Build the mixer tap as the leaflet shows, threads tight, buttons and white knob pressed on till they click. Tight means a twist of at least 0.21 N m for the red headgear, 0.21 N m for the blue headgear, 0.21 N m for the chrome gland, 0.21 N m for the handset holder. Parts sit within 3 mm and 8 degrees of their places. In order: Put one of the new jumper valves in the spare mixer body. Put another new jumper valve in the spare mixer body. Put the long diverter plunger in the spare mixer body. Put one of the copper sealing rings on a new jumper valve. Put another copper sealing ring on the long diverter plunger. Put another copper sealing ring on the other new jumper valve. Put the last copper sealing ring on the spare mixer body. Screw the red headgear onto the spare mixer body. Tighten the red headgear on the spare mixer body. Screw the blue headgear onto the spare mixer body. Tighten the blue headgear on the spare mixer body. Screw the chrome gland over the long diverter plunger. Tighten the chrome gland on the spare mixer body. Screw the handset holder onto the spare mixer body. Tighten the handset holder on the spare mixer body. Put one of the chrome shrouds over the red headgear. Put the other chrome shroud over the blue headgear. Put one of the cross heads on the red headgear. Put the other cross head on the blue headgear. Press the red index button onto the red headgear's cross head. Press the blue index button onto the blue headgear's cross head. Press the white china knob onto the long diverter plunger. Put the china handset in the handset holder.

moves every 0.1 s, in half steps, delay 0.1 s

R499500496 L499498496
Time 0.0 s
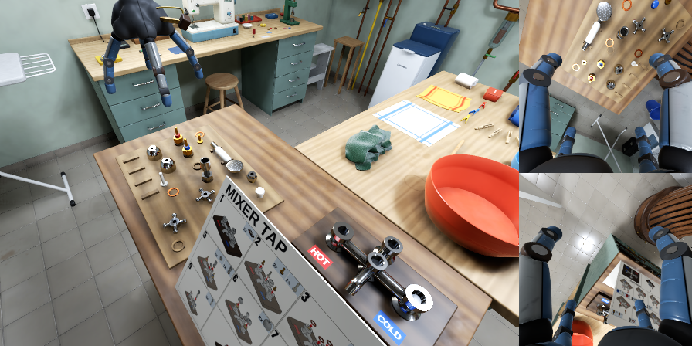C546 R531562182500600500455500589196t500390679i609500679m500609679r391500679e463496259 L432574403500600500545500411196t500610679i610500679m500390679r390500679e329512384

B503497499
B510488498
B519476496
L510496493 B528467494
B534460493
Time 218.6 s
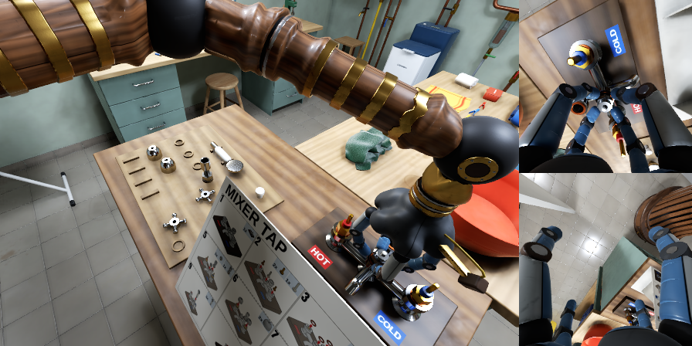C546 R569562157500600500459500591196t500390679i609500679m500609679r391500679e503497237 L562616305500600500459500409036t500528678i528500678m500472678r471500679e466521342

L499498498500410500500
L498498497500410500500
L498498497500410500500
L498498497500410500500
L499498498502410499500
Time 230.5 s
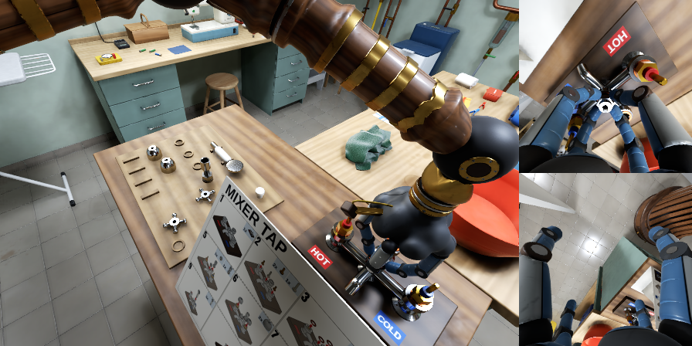C546 R569562157500600500459500591196t500390679i609500679m500609679r391500679e503497237 L562617305500600499442500582027t500523680i524500680m499477680r476500680e470505336

L496500498502598499500t500494496i491501495m501509495r509499495e485600530
L497500499502596499500t500490495i487501492m500513494r514498492e491578517
L497498499500594500500i487501493m500512494r514498492
L499498498500594500500
L499498498502594499500m500512494
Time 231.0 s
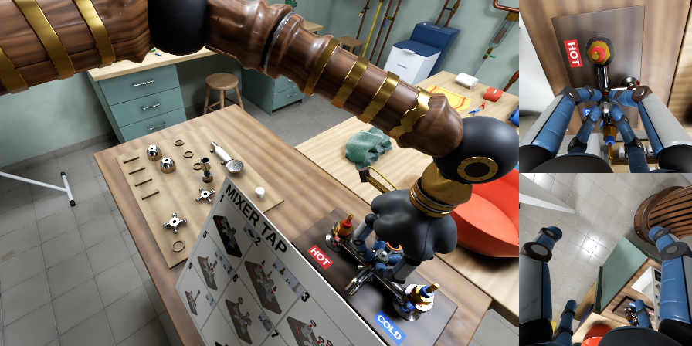C546 R569562157500600500459500591196t500390679i609500679m500609679r391500679e503497237 L562617305500600499531501595024t500522679i522499679m500478679r477501679e467520341

L499498498502594499500i487502493
L499498498500594500500m499512494
L497498499500594500500
L497498499500594500500
L498498497500594500500
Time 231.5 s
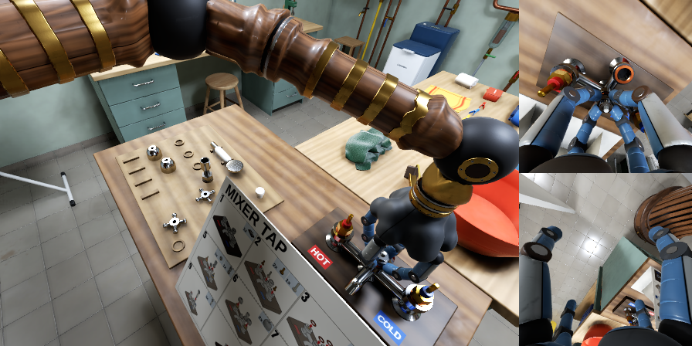C546 R569562157500600500459500591196t500390679i609500679m500609679r391500679e503497237 L562617306500600500595500532024t500522679i522499679m500478678r477501679e467522341

L498498497502594499500
L496498498502594499500
L497498499500594500500
L497498499500594500500i487503493r513497493
L497498499500594500500
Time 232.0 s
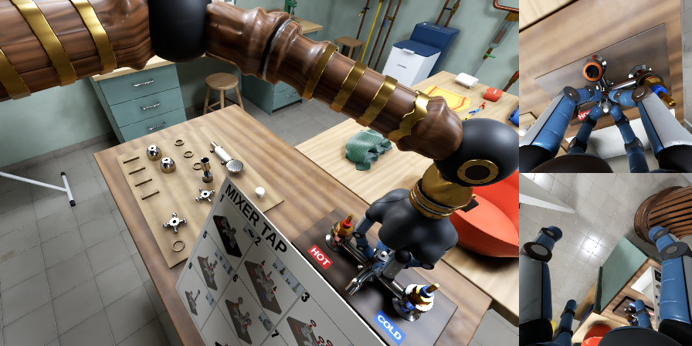C546 R569562157500600500459500591196t500390679i609500679m500609679r391500679e503497237 L562617306500600501583500444024t500522679i522500679m500478678r477501679e466523342

L497498499500592500500
L497498499500592500500
L497498499501594502500
L497498499501592502500m498511495r513497493
L497498499500590500500
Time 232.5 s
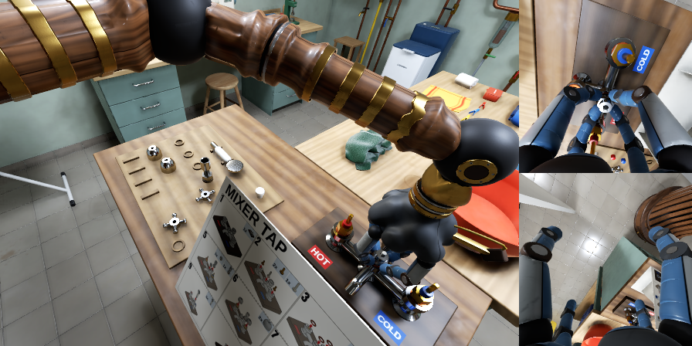C546 R569562157500600500459500591196t500390679i609500679m500609679r391500679e503497237 L562617305500600501507501400024t500522679i523500679m501478678r477500678e466524342

L497498499500590500500
L497498499500590500500
L497498499500590500500
L497498499501588502500
L497498499501588502500
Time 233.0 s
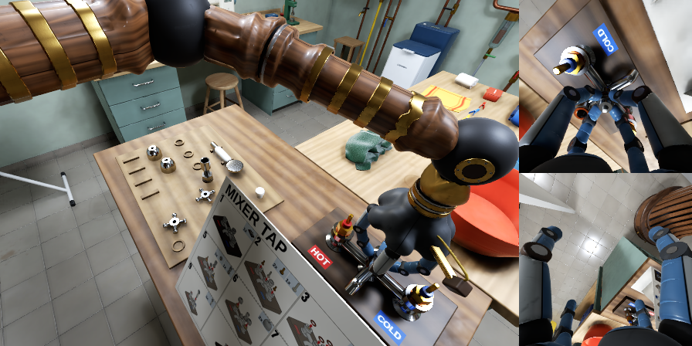C546 R569562157500600500459500591196t500390679i609500679m500609679r391500679e503497237 L562617305501600500428500431024t500522679i523500679m501478678r477500678e466525342

L497498499500590500500
L497496499500590500500m496511495
L497496499500590500500
L497498499500580500500
L497498499500546500500
